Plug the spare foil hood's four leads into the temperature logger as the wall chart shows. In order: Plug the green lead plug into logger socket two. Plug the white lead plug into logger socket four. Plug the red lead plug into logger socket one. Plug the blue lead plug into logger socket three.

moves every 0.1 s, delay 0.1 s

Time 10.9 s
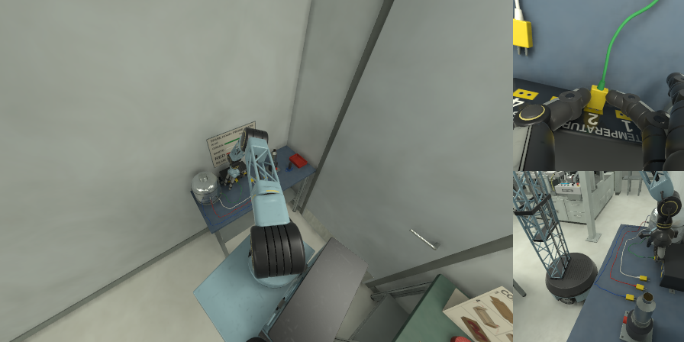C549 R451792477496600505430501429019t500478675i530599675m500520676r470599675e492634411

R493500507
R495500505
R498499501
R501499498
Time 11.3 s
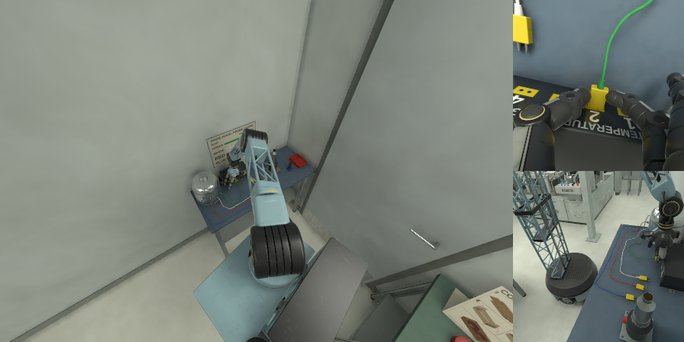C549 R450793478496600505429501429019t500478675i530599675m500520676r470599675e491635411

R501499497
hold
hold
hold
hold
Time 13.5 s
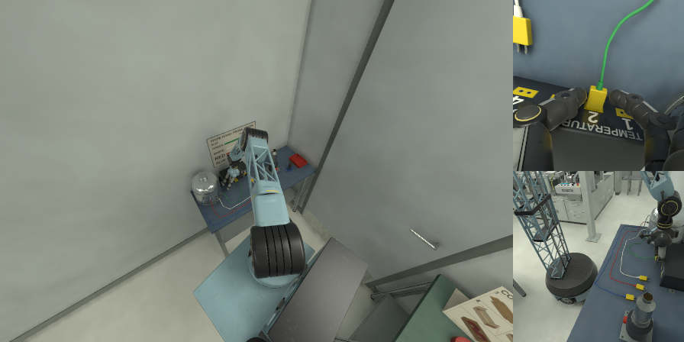C549 R451792477496600505430501429032t500471676i530618663m500526678r470618663e492633411

R503488495500501500500t500498500i500504497m500502500r500504497
R506474491500506500500
R508463489500514500500m500502500
R510462490499527500500
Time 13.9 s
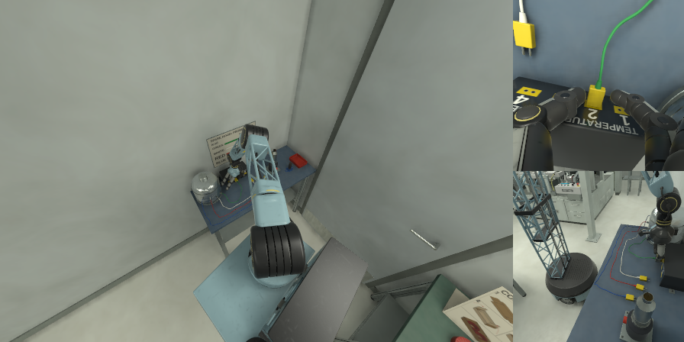C549 R452788475496600506428501431034t500470676i530625657m500527678r470625657e492627411

R512470493498538501500
R514483499498548502500
R517493502498554503500
R517499504498558503500
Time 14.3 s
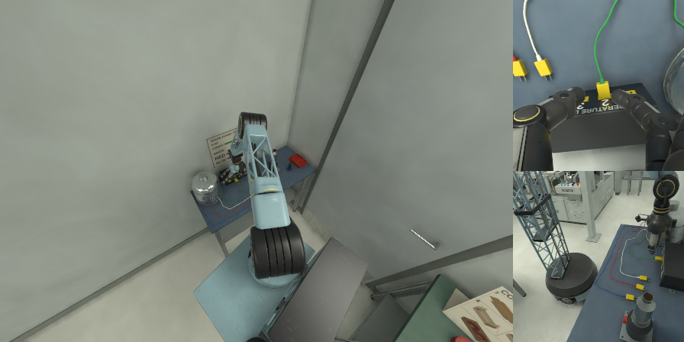C549 R457776472497600506404498473036t500469676i530625657m500528678r470625657e489611409

R517500504498558503500
R516500504498558503500
R517499504499558502500
R516499504499558502500
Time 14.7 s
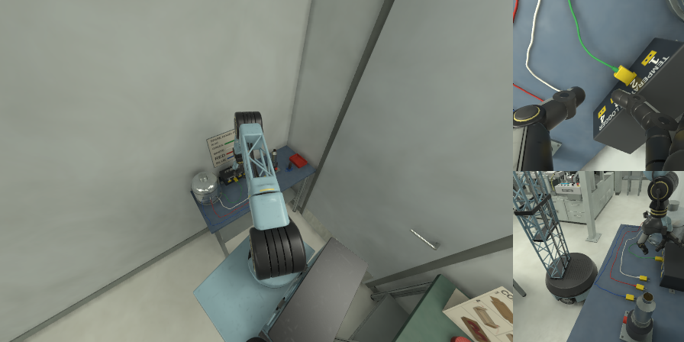C549 R463775474497600506410495543036t500469676i530625657m500528678r470625657e485610408

R516500504499557503500
R517500504499557503500
R518500505499557503500
R518501506499558503500
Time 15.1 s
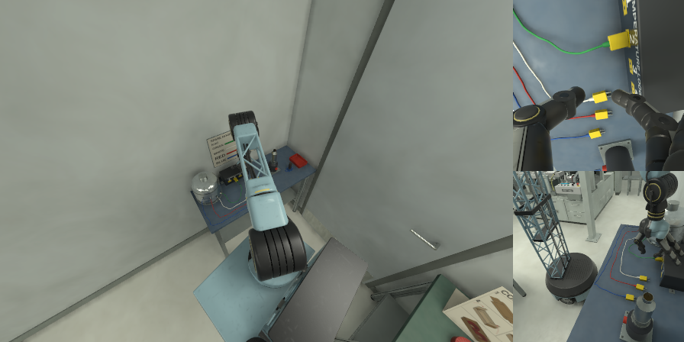C549 R471775476498600506480493598036t500469676i530625657m500528678r470625657e480610407

R521505507499558503500
R528512510499558503500
R535518514500557503500
R539522516500555503500
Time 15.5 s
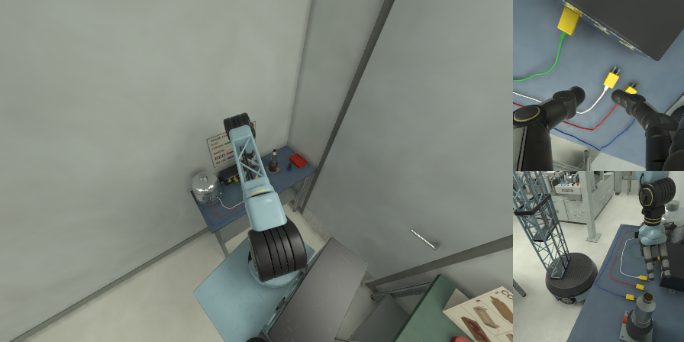C549 R480777479498600506558496581036t500469676i530625657m500528678r470625657e476614407

R539523517500552502500
R532519514500542502500
R522514510501530501500
R511506505501516500500
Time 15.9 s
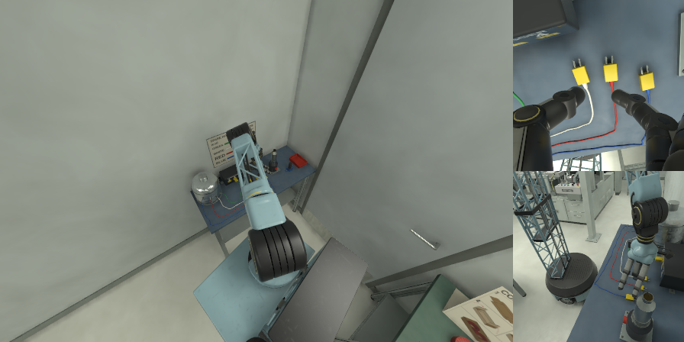C549 R495786485499600506597500523036t500469676i530625657m500528678r470625657e478628408

R504503501501506500500
hold
hold
hold
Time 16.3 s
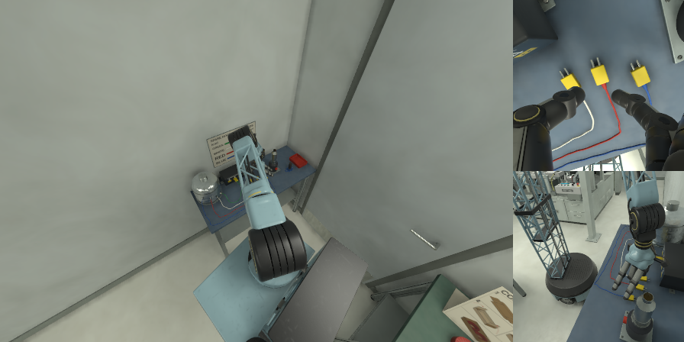C549 R498788486499600507600500508036t500469676i530625657m500528678r470625657e479631408

R500503502500500500500
R501509505500501500500
R503517508
R503522508500501500500
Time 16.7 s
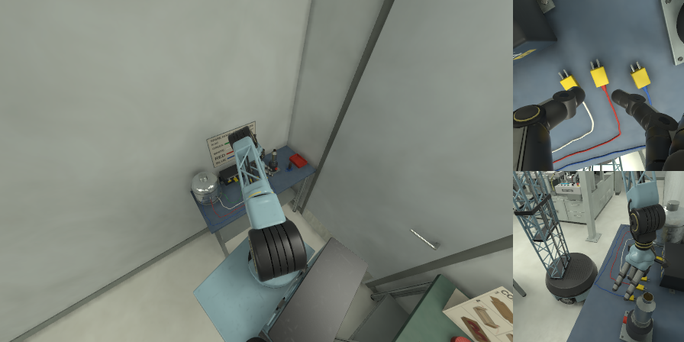C549 R498789488499600507600500508036t500469676i530625657m500528678r470625657e480633409

R502522506500501500500
R501519503
R501513500
R501507500
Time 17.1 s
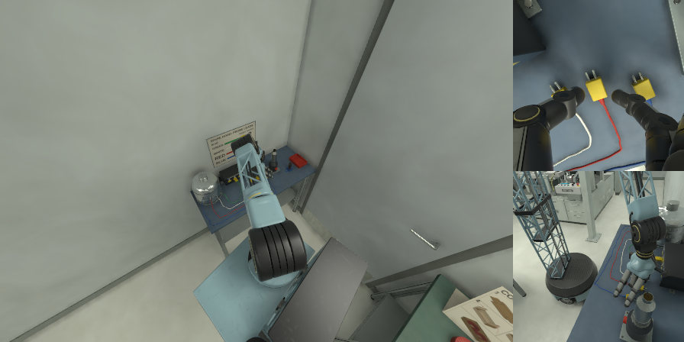C549 R499798490499600507600500507036t500469676i530625657m500528678r470625657e482644408

hold
R500501500
hold
hold
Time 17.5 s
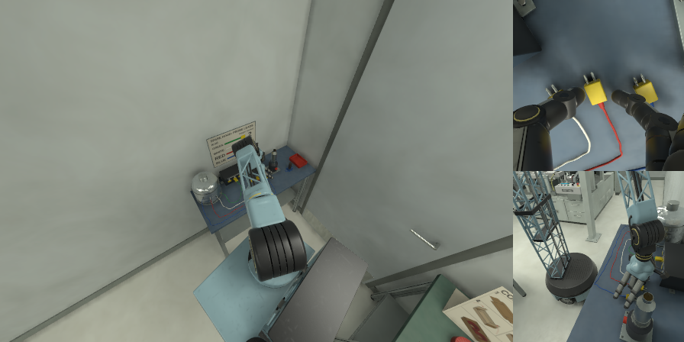C549 R499800490499600507600500507036t500469676i530625657m500528678r470625657e482646408

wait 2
R500500499
R500501499
hold
R500501500
hold
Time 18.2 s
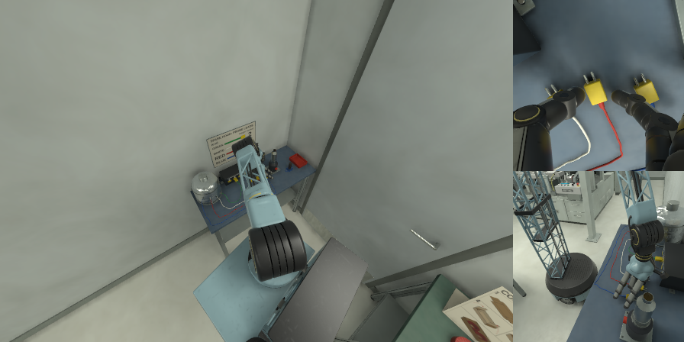C549 R499800490499600507600500507036t500469676i530625657m500528678r470625657e482646408

R500500500
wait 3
R500501500
hold
hold
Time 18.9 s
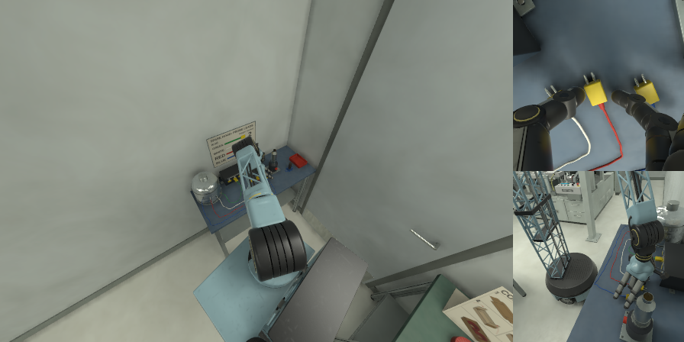C549 R499800490499600507600500507036t500469676i530625657m500528678r470625657e482646408

R500500500
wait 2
Rt500504500m500496500
Rt500505500m500495500
Rt500505500m500495500
Rt500505500m500495500
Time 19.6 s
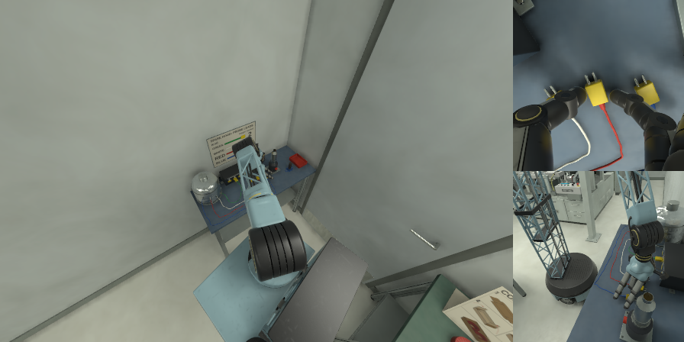C549 R499801490499600507600500507030t500472676i530625657m500525678r470625657e482647408

Rt500505500m500495500
Rt500501500m500499500
Rt500508497i500498501m500487495r500498501
Rt500517493i500495504m500474488r500495504
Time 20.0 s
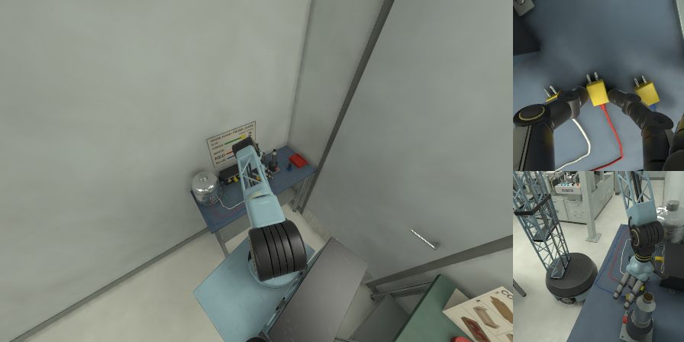C549 R499800490499600507600500507025t500475676i530625657m500523679r470625657e482647408

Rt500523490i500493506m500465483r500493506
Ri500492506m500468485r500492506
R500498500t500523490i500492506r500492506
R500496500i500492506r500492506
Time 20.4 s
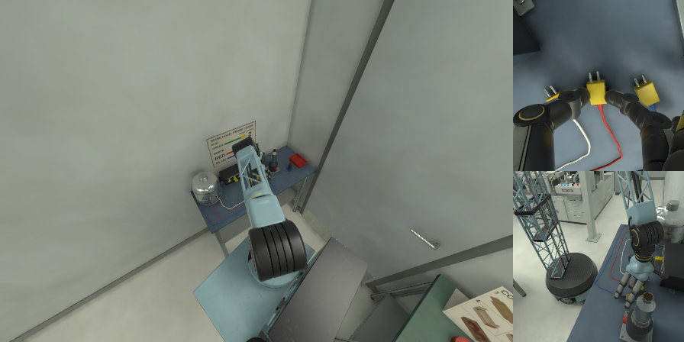C549 R499800490499600507600500507019t500476675i530616664m500519676r470616664e482647408

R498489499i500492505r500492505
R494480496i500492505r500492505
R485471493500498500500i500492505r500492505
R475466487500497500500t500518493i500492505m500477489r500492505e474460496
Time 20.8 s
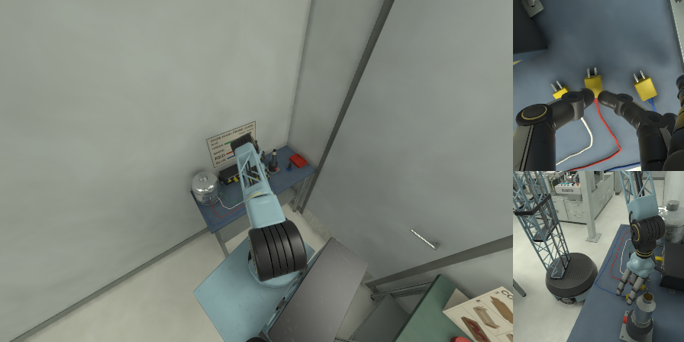C549 R497795489499600507600500507000t500486672i530607670m500504671r470607670e481642408

R465467483500496500500t500515495i500492505m500482492r500492505
R460473480499495499500t500492504i500521485m500512507r500521485
R472486485t500495504m500509507
R488495494t500499503m500506506
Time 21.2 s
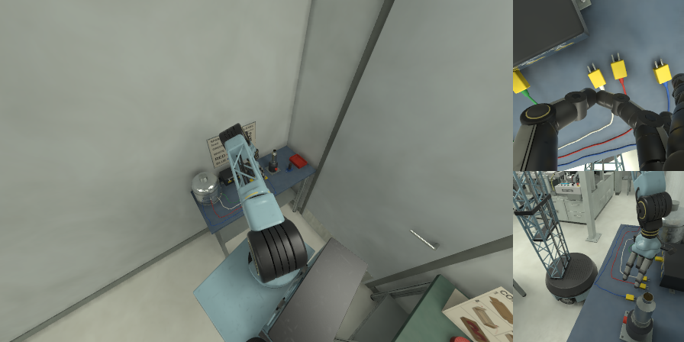C549 R484784482499600507599500513000t500485674i530611668m500507674r470611668e470627406

Rm500500502
R501500500500500500500t500504500m500495500
Rt500501500m500502500
R499500499500502500500t500496500m500507500
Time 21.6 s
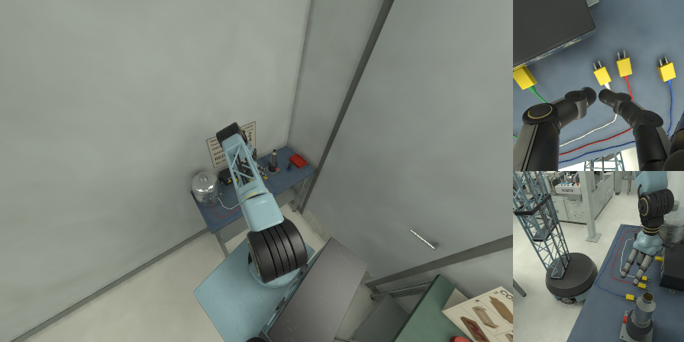C549 R483784482500600507599499513001t500485676i530624657m500509678r470624657e467625405

R501502501500505500500t500492500m500511500
R502505502500509500500t500489500m500512500
R503508502500514500500t500488500m500512500
R503509503500517500500t500487500m500512500
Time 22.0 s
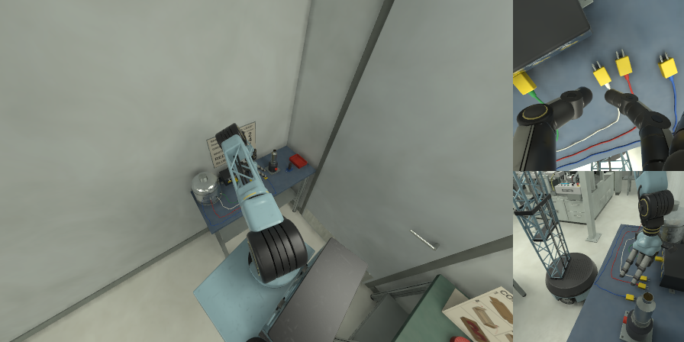C549 R483785482500600507600499504020t500478676i530624657m500521678r470624657e466626405

R504508504500518500500t500487500m500512500
R504509503500517500500m500509500
R504509503500517500500
R503507502500514500500
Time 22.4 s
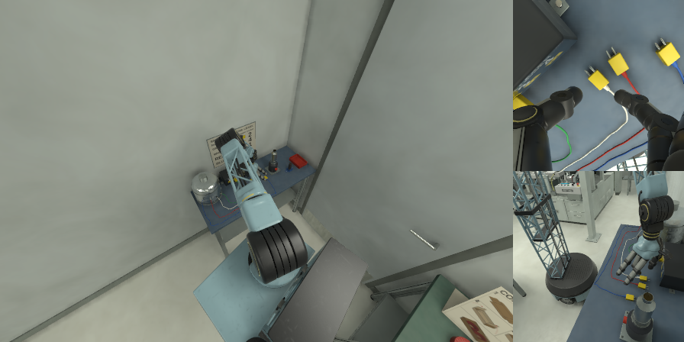C549 R485789483502600506598500480045t500465676i530625657m500533678r470625657e465632404

R502505502500510500500
R501502501501506500500
hold
hold
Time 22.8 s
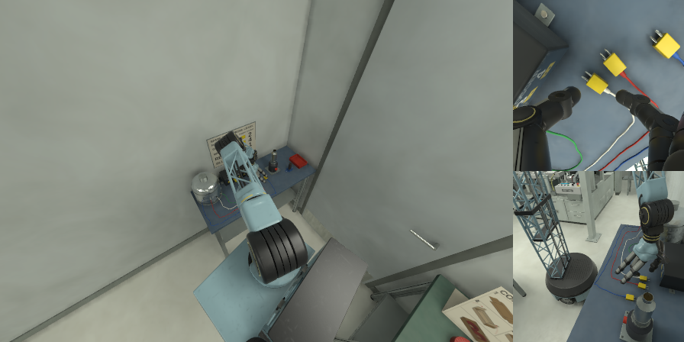C549 R486791484502600507594500467048t500463676i530625657m500535678r470625657e464636404

hold
R500505500
R500511500
R500519500500499500500
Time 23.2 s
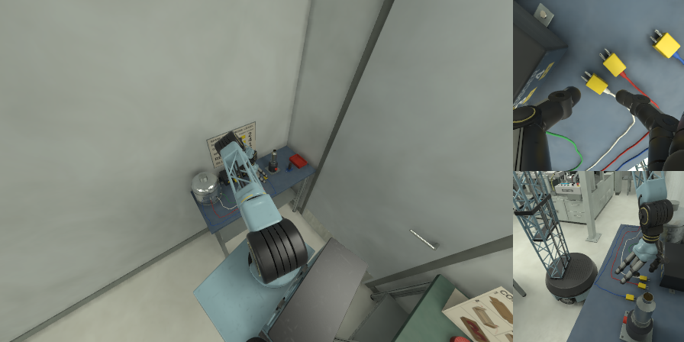C549 R486792484502600507594500467048t500463676i530625657m500535678r470625657e464636404

R500522500
R500521500
R500518499
R500511500
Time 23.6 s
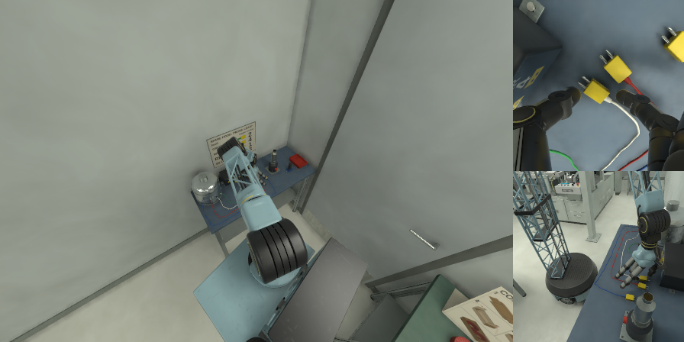C549 R486800484502600507595500468048t500463676i530625657m500535678r470625657e466644403

R500507500
hold
hold
R501501499t500501500m500499500
R501500499m500498500
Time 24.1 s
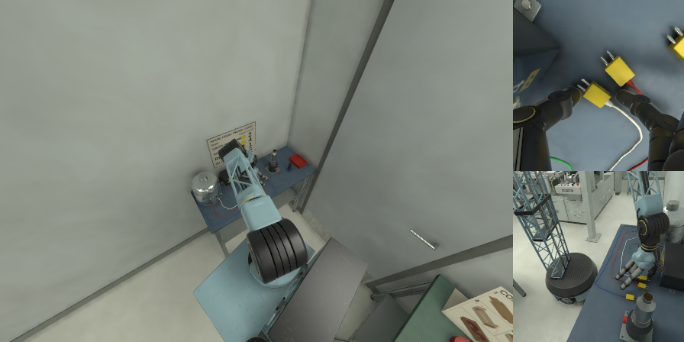C549 R486802484502600507595500468048t500463676i530625657m500535678r470625657e467647404

Rt500504499i500498502m500494499r500498502
R500500500t500506499i500493506m500491498r500493506
R499500500t500506499i500490508r500490508
R497500499t500506499i500491507m500494499r500491507
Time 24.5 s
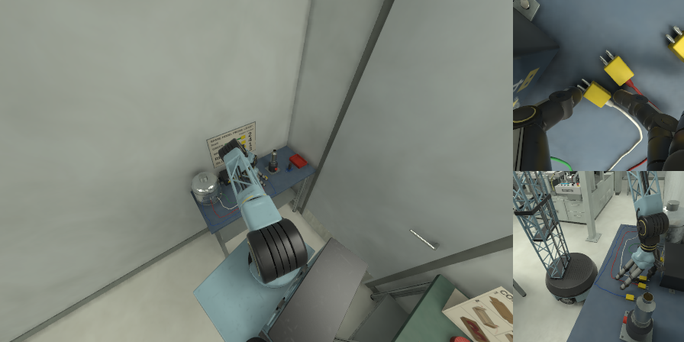C549 R486802484502600507595500468041t500466675i530623659m500530677r470623659e467647404

R495500496i500492506m500494499r500492506
R493500494t500505499i500492505r500492505
R492500494i500492505m500493499r500492505
R493500495499501500500i500492505r500492505
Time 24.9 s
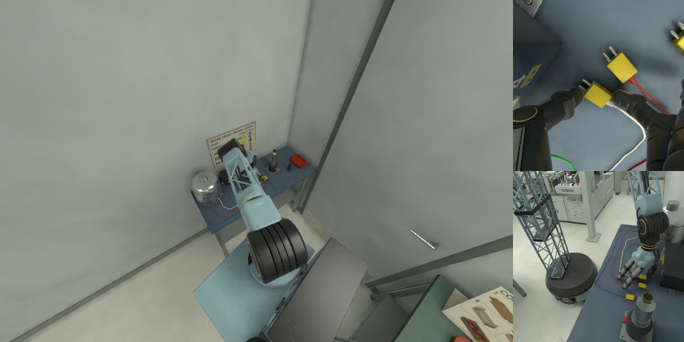C549 R484802483502600507595500468038t500468675i530612667m500529677r470612667e465646403

R496500497t500502500i500499501m500496500r500499501
Rt500500499i500505497m500500499r500505497
Rt500499500m500501500
Rt500499500
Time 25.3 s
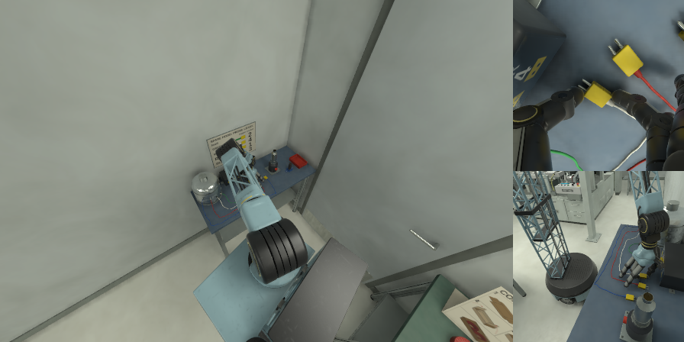C549 R482802481502600506594500467039t500467675i530607670m500529678r470607670e464646403

Rt500499500m500501500
Rt500498500m500502500
Rt500497500m500503500
Rm500502500
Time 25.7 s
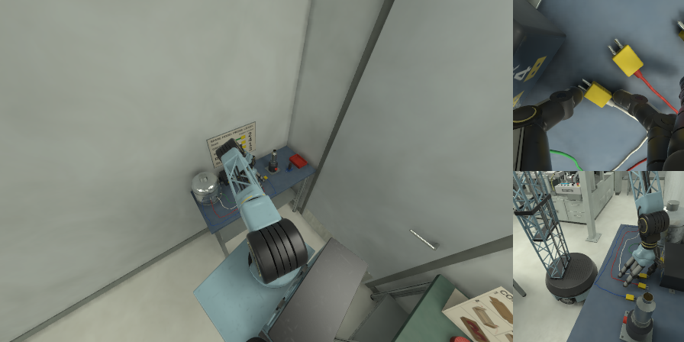C549 R482802481502600506594500467042t500466675i530612667m500531677r470612667e464646403

Rt500497500
hold
hold
Rt500501500
Rt500501500
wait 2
R500499499500494500500
R501498499500486500500
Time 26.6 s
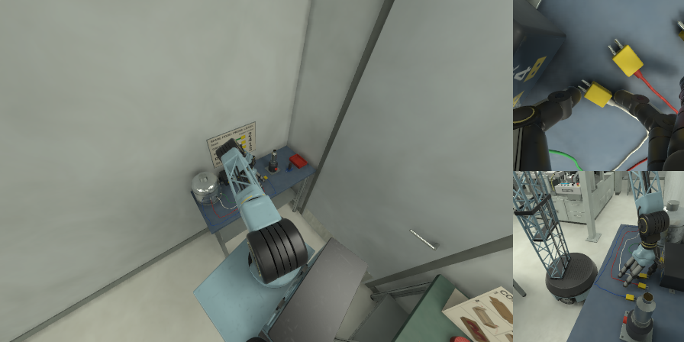C549 R482802481502600506594500467046t500464675i530612667m500533677r470612667e464646403

R502498499500475500500i500502498r500502498
R503498498500467501500i500507494m500501500r500507494
R503500498500464501500t500500501i500510492m500502501r500510492
R504501499500466501500i500512491m500500501r500512491
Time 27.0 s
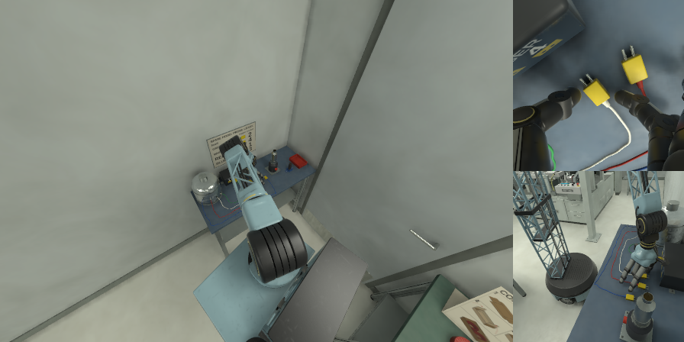C549 R483801481500600507600500504046t500464675i530615665m500533677r470615665e468643404

R503504498500474500500t500504501m500496501
R502503499500484500500
R500503499500493500500t500502500i500499500m500497500r500499500
Rt500506499i500497503m500492498r500497503
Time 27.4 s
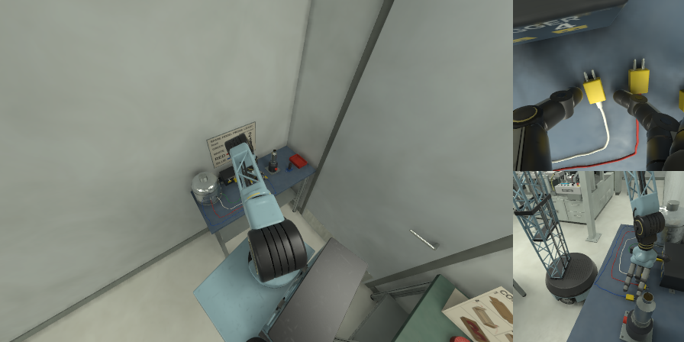C549 R484802481498600506593500536041t500466676i530625657m500530678r470625657e474641407

Rt500507498i500493506m500490497r500493506
Ri500492506r500492506
Rt500500501i500502498m500504501r500502498
Rt500500501m500502502
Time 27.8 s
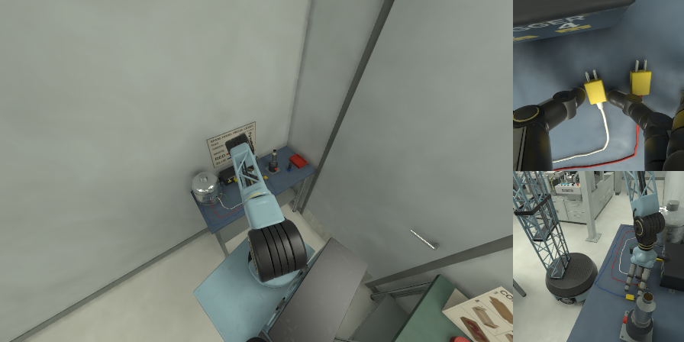C549 R484802481497600506593500536027t500471674i530615665m500522676r470615665e475641407

Rt500502501m500500502
Rt500503501m500497501
Rt500504501m500496501
Rt500504500m500496500
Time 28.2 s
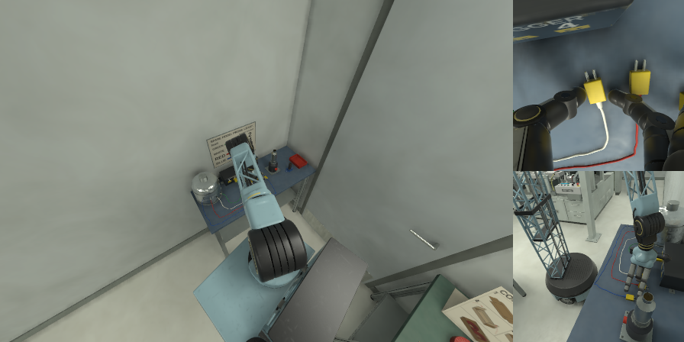C549 R484802481497600506593500536029t500471676i530622660m500523678r470622660e475641407

Rt500505500m500495500
Rt500506500m500495500
Rt500501500m500499500
Rt500509497i500501499m500487495r500501499
